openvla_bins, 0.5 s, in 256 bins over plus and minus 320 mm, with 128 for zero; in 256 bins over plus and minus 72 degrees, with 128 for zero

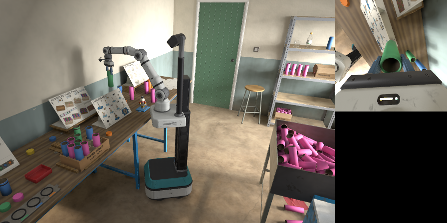R -588 -392 2171, -2 90 44, -75 -30 59, 53. Base. Camera 1057, 1 -90 -43

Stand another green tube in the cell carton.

153 150 81 127 136 132 118 128 128 128
